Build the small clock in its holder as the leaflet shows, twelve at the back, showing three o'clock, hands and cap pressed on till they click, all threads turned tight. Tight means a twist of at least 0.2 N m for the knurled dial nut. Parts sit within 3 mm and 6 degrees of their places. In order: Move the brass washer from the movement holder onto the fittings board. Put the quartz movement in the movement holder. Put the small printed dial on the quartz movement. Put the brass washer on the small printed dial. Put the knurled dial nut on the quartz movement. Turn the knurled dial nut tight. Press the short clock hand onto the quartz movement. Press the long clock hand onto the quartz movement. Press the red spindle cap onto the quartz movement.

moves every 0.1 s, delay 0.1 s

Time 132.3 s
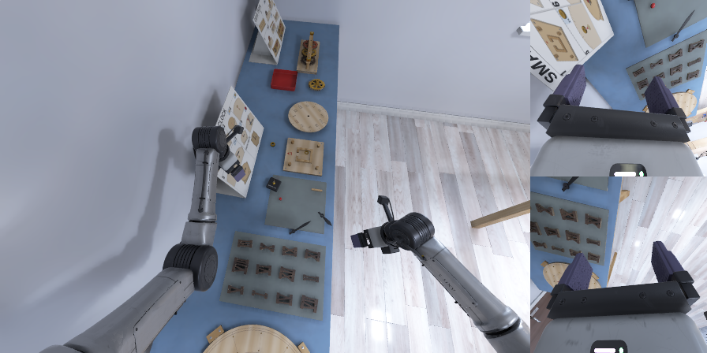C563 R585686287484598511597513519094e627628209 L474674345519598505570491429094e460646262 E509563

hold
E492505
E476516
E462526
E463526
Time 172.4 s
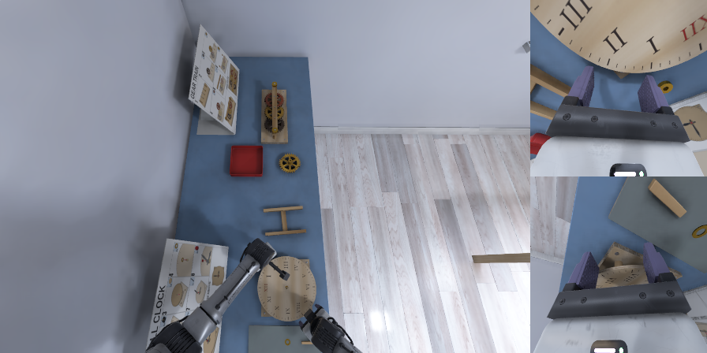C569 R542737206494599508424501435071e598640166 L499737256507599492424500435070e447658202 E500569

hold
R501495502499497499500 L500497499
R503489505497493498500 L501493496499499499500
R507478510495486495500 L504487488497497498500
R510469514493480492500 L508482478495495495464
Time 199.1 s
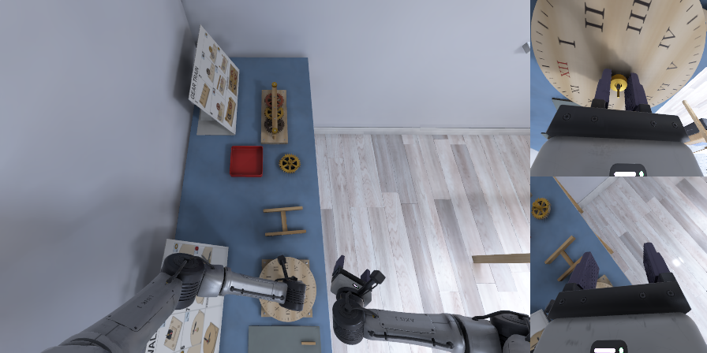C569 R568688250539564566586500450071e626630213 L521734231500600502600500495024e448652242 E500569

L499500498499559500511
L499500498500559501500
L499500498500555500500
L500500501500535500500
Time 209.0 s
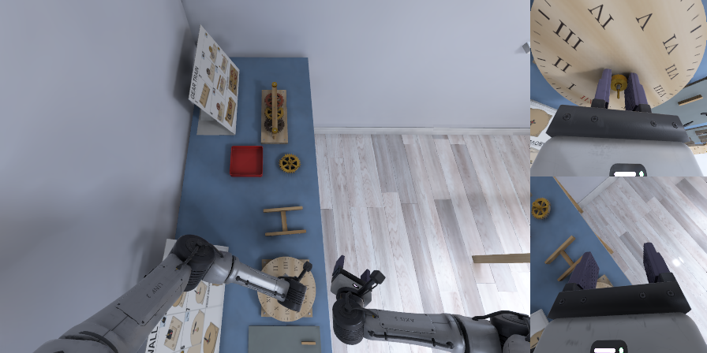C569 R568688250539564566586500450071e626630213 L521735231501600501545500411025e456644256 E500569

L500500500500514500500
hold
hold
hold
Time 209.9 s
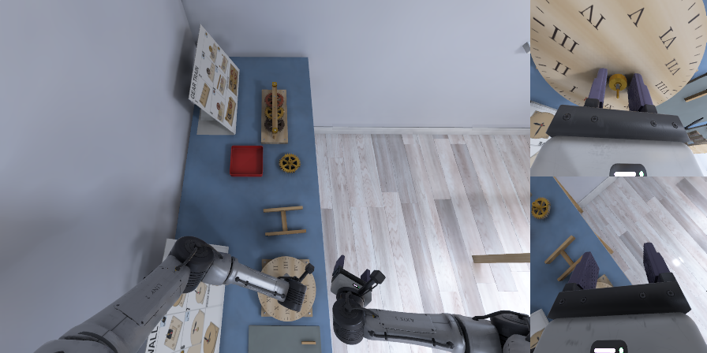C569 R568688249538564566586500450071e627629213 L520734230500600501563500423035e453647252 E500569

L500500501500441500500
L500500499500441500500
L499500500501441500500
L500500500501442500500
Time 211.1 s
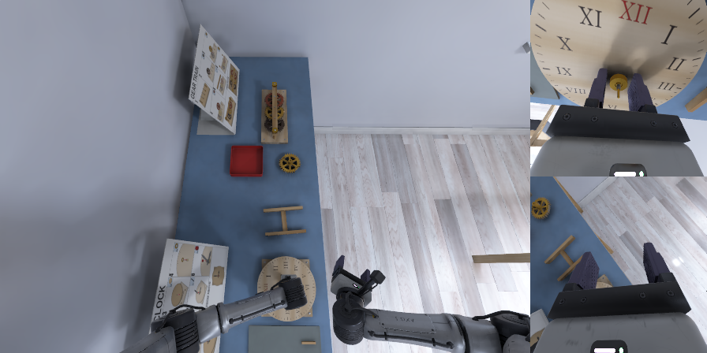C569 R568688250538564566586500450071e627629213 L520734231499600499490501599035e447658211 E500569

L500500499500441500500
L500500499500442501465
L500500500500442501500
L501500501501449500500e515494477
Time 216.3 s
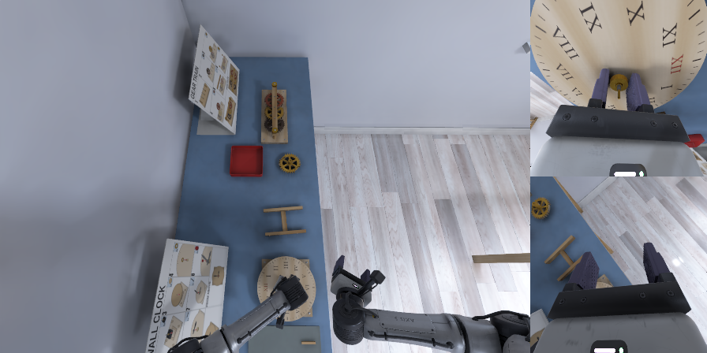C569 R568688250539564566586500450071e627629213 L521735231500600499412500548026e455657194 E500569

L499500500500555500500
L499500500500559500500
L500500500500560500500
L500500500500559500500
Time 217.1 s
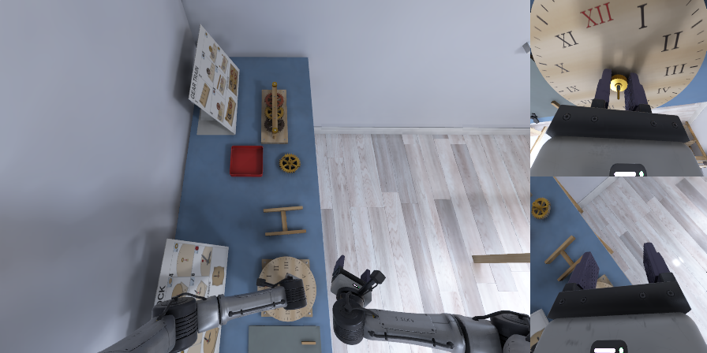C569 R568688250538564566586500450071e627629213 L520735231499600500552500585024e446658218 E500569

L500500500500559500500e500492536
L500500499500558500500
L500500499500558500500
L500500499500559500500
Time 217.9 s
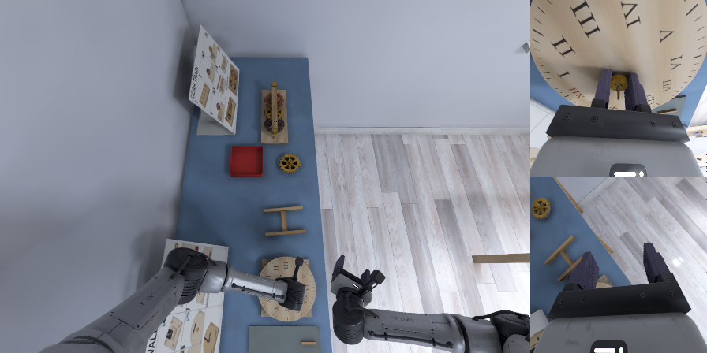C569 R568688250539564566586500450071e626630213 L520735231501600501571500429024e451649248 E500569

L500500499500559500500
L500500500500555500500
L500500501500535500500
L500500501500513500500
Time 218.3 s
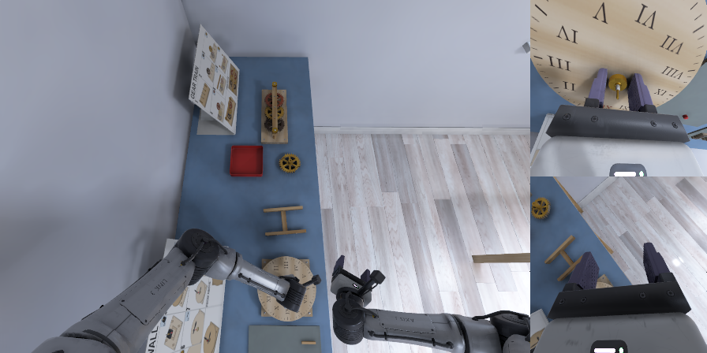C569 R568688250539564566586500450071e626630213 L520735231501600501509501400035e457644256 E500569

L500500500
hold
hold
L500500500500500500500
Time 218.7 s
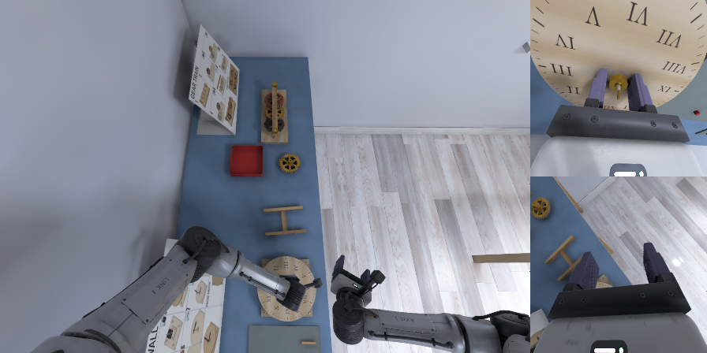C569 R568688250538564566586500450071e627629213 L520735231501600500505500400035e458643257 E500569

hold
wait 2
L500499500500476500500
L501499500500453500500
L499500499500442500500
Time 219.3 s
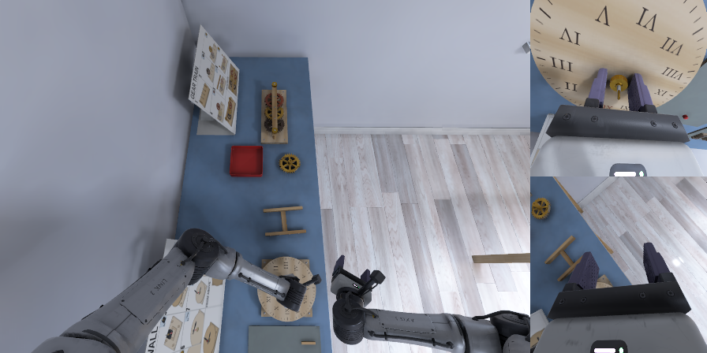C569 R568688250538564566586500450071e627629213 L521735231501600501536500407035e455645253 E500569

L500500500500441500500
L500500501500441500500
L500500500500442500500
L499500500501442500500
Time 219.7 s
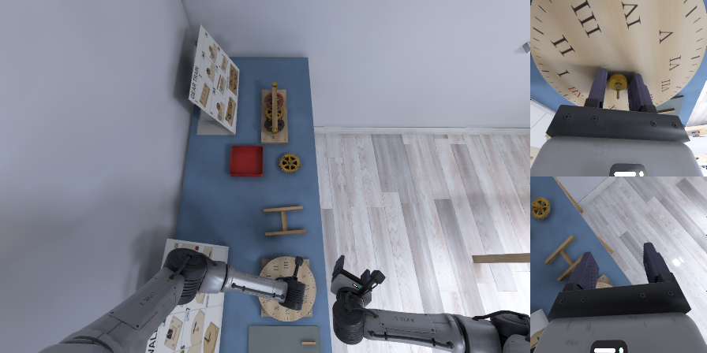C569 R568688250538564566586500450071e627629213 L521735231500600501590500457035e450650245 E500569

L500500500501441500500
L500500500500441500500
L500500500500442500500
L500500500500442500500
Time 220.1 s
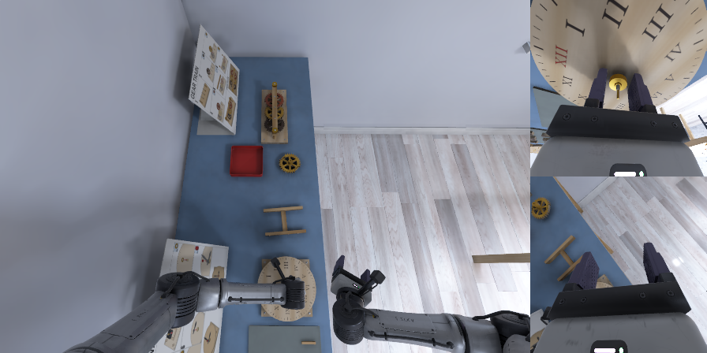C569 R568688250538564566586500450071e627629213 L520735231499600501592500539035e446655232 E500569

L500500499500442500500
L500500499500441500500
L501499500501441500500e505503469
L501499500501442501500
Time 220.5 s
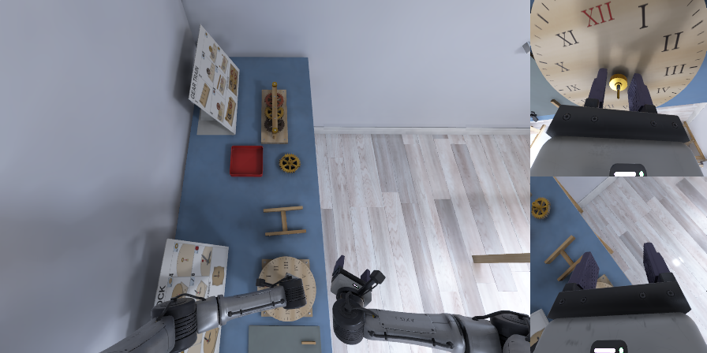C569 R568688250538564566586500450071e627629213 L520735231499600499531501595035e446658218 E500569

L501499500500442500500
L500500499500441500500
L500500500500442500465
L501500500500442500500
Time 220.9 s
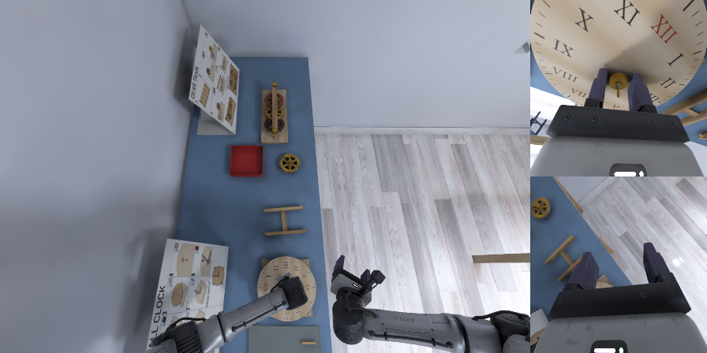C569 R568688250538564566586500450071e627629213 L520734231499600499449501586035e450658204 E500569

L501499500500449500500
L500499500501489500500
L500500501501532500500e489504519
L499500501500555500500
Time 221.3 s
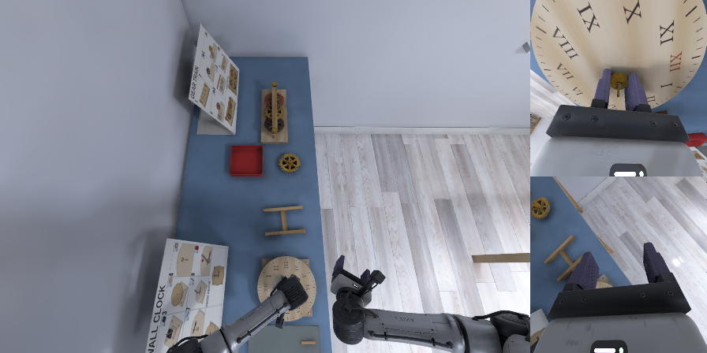C569 R568688250539564566586500450071e626629213 L521734231500600499419501559025e454657195 E500569

L500500501500559500500
L500500500500560500500
L500500500500560500500
L500500500501559500500
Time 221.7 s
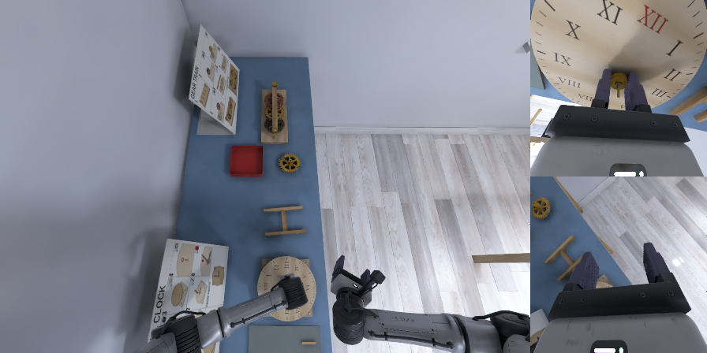C569 R568688250538564566586500450071e627629213 L521734231499600499501501600024e447658211 E500569

L500500500501559500500
L500500500500559500500
L500500500500559500500e499494537
L500500500500558500500
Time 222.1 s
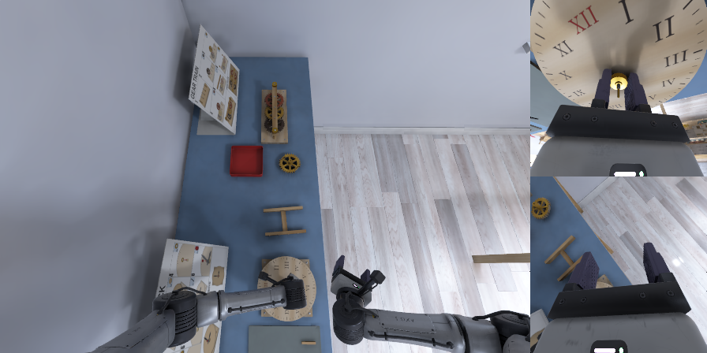C569 R568688250538564566586500450071e627629213 L521734231499600500569500572024e446658222 E500569

L500500500500558500500
L500500500500559500500
L500500500500560500500
L500500500500560500500
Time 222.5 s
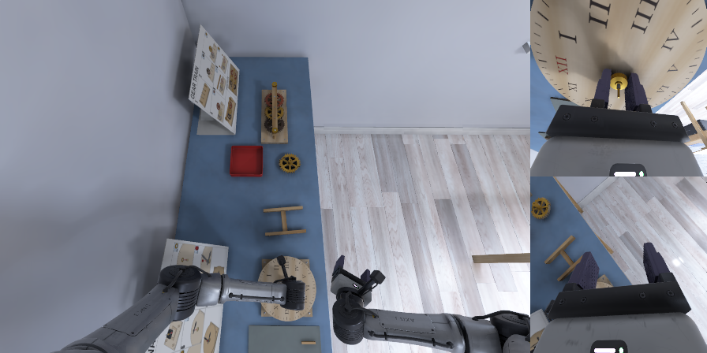C569 R568688250539564566586500450071e626630213 L521734231500600502599501486025e447653239 E500569

L501500500499559500500
L501500501499559500500
L501500500500560500500
L500500500500559500500
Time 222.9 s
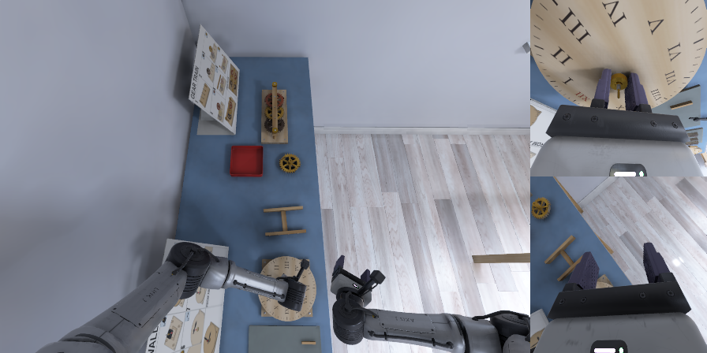C569 R568688250539564566586500450071e627630213 L521735231501600501563500422025e451649248 E500569

L500500500500555500500
L500500500500536500500
hold
hold
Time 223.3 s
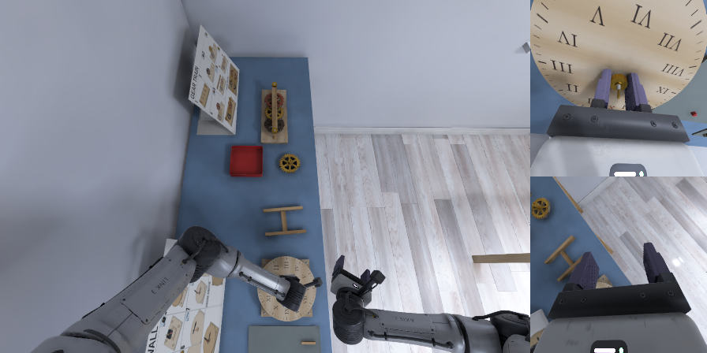C569 R568688250539564566586500450071e626630213 L521735231502600501506501400025e457643257 E500569

hold
L500499500500501500511
hold
hold
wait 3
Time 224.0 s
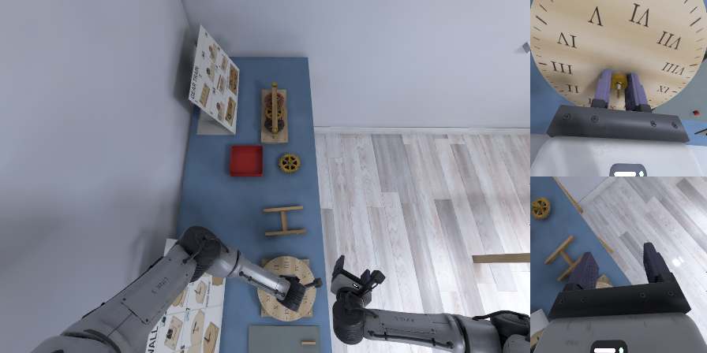C569 R568688250538564566586500450071e626629213 L521735231502600501505501400028e458643257 E500569

hold
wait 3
L500497500
L500492500
L500485501500499500500
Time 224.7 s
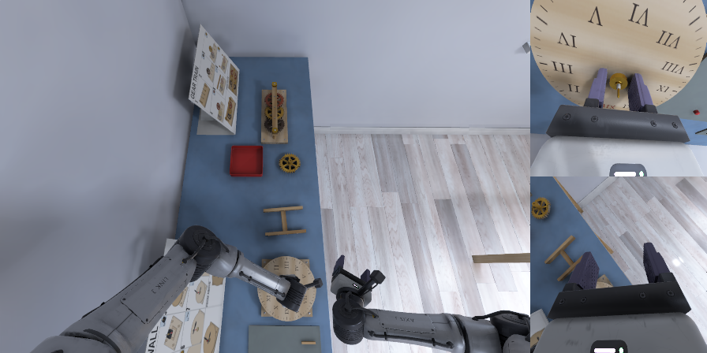C569 R568688250539564566586500450071e627629213 L521734231502600501504501400036e458642258 E500569

L500479502500496500500
L500475504500489500500
L500475508500481500500
L500478515500472499500
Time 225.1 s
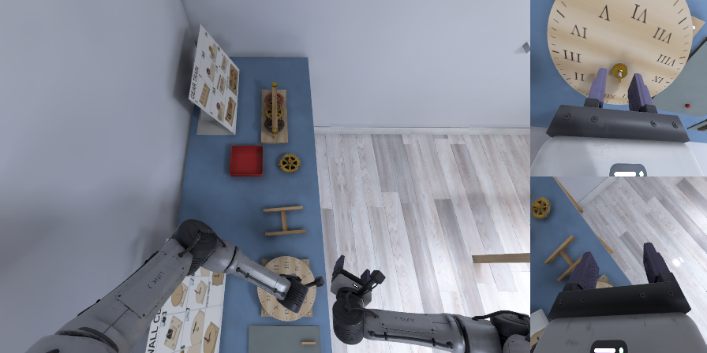C569 R568688250538564566586500450071e627629213 L521726232502600501512501401036e455640261 E500569

L501481523501465497500
L500484533503461495500
L500486541505460493500
L501487547507460492500
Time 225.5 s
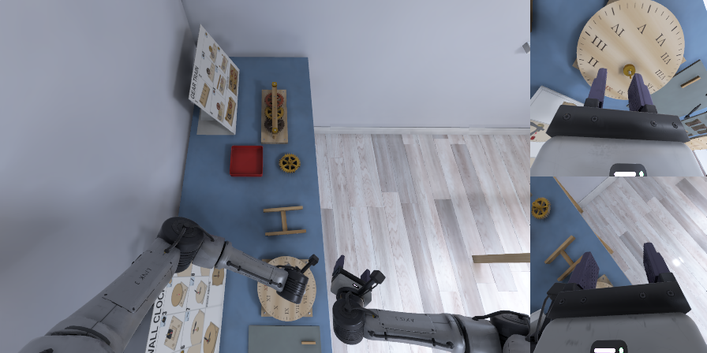C569 R568688250538564566586500450071e627629213 L521717241505600504556501417036e447640263 E500569

L501488550509461493500
L500488551511462494500
L499488551512461496500
L498487551513461497500
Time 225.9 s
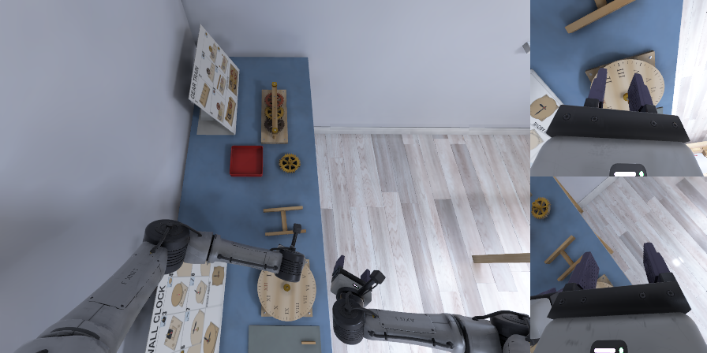C569 R568688250538564566586500450071e627629213 L521712261508598520592500461036e440641261 E500569

L498487550513461499500
L494487550513462501500
L488487548512463502500
L476488545511465503500
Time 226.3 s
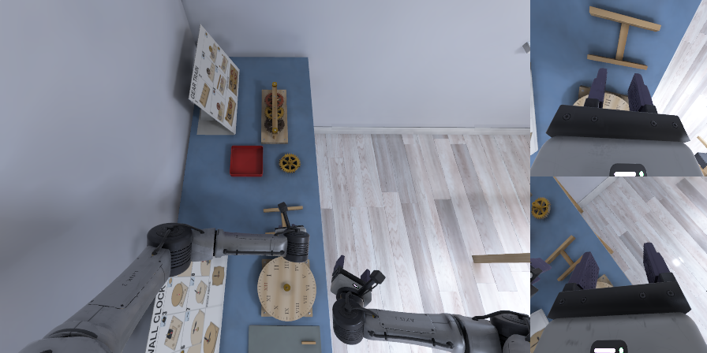C569 R568688250539564566586500450071e626629213 L519707283493592538599500516036e444642260 E500569

L464489542510467505500
L453490540508470506500
L447490539507471506500
L443490538507472507500
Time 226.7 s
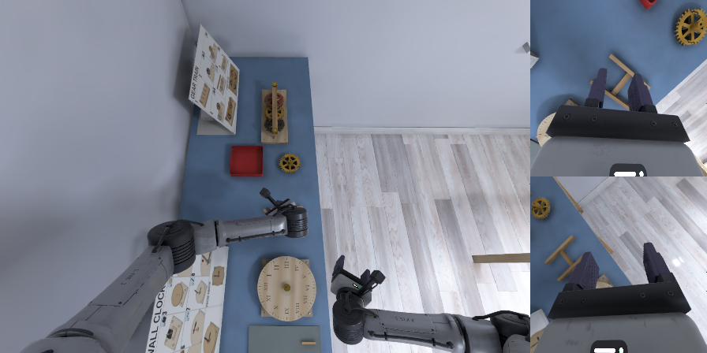C569 R568688250539564566586500450071e626629213 L506702301469585541580500560036e444641262 E500569

L444489537506472508500
L445489536505472508500
L446490535504472508500
L449491533503474508500
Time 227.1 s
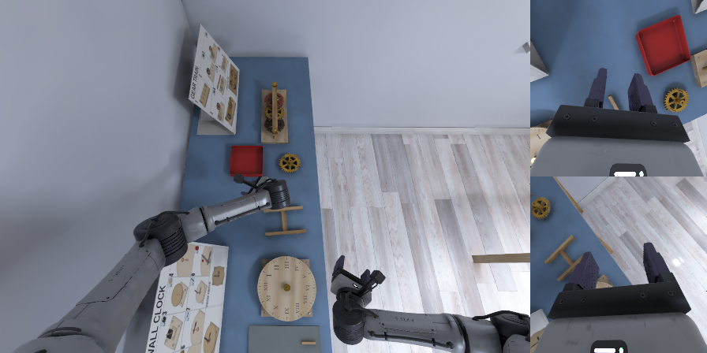C569 R568688250538564566586500450071e627629213 L482697316445578530548500587036e439638266 E500569

L455492528502477507500
L468493520502483505500
L480496512501489504500
L492498506
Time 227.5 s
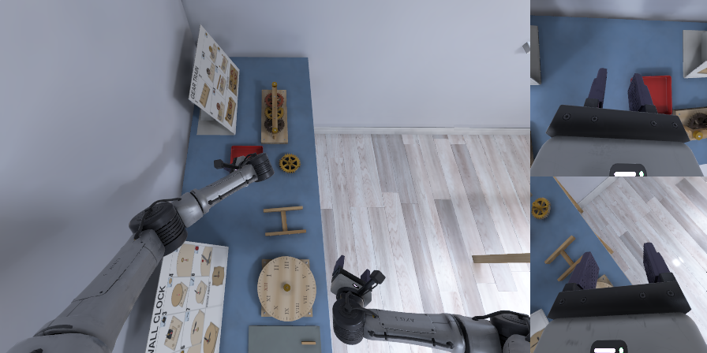C569 R568688250538564566586500450071e627629213 L463694329430570511515500599036e439633271 E500569

hold
hold
L500500499500500500500
hold
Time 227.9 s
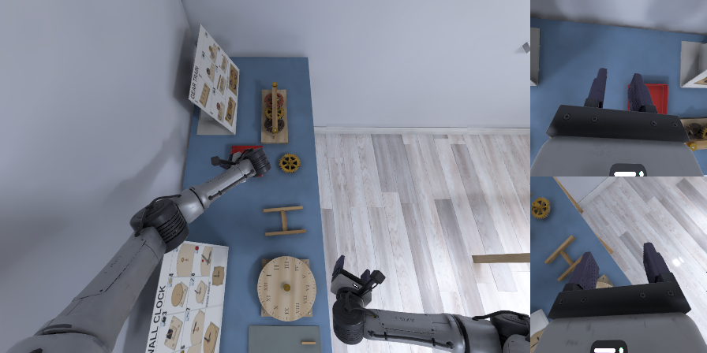C569 R568688250539564566586500450071e627629213 L461694330429569509513500599036e440633272 E500569

B495500500
B485500500
B473500500
B463500500
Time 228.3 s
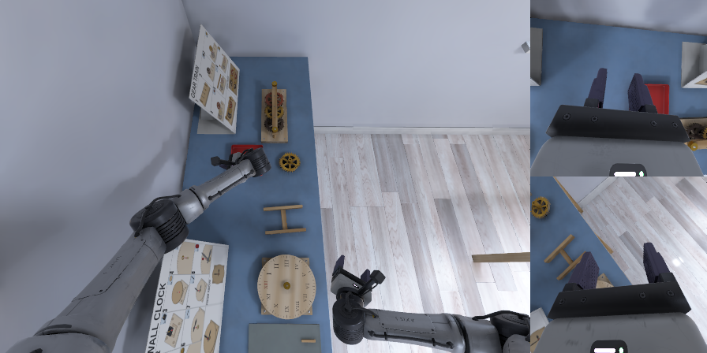C568 R568688249539564566586500450071e627630213 L461693329429569509512500599036e440633272 E500569

B454500500
B446500500
L500501499 B439500500
B434501500
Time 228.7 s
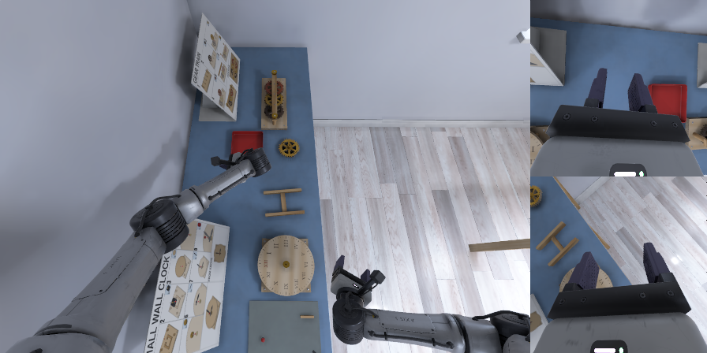C568 R566690247539564566586500449071e624632213 L460696329429569510514500599036e438635274 E500569

B431501500
B430500500
B431500500
B433500500
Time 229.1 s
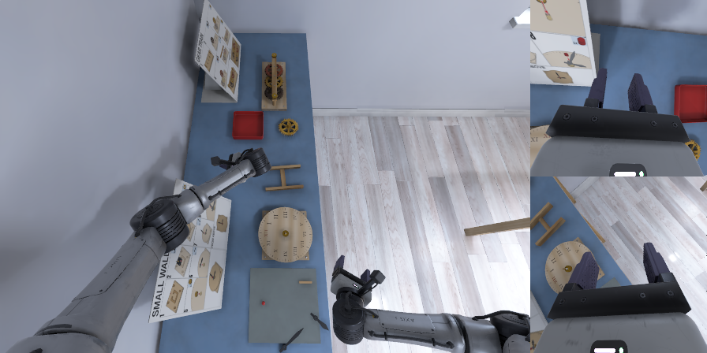C568 R566688250538564566587500450071e625629218 L459694330429569508512500599036e438633275 E500569

B438500500
B444501500
B451501500
B460500500
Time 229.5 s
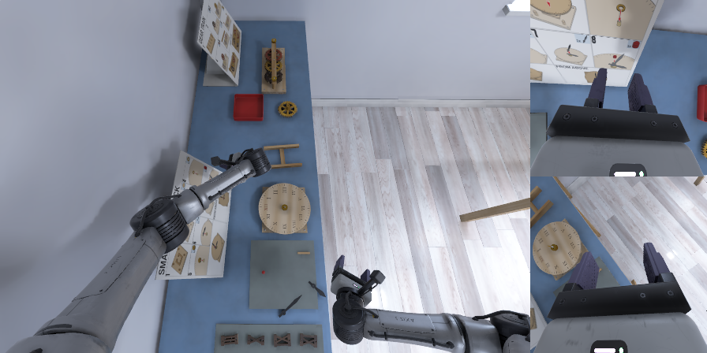C570 R568692244538564566587500450071e627633211 L461697324429569509512500599036e440636268 E500569

B470500500
B480500500
hold
hold
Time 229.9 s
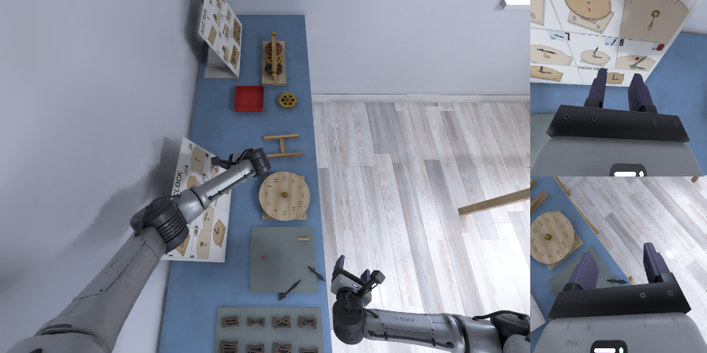C569 R568691247538564566587500450071e627632212 L461697327428569509512500599036e440636269 E500569

hold
hold
hold
hold
